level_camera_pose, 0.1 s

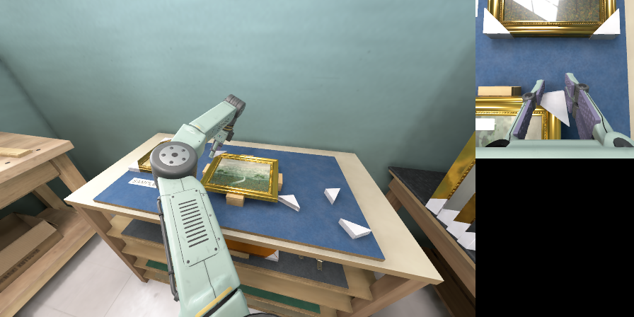R -115 409 640, -41 91 9, 21 0 98, 36. Base. Camera 481, 0 57 82, 100 0 0
R471602410459591509521500598036 B500500500

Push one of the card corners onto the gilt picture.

R473602409459591509521500598028
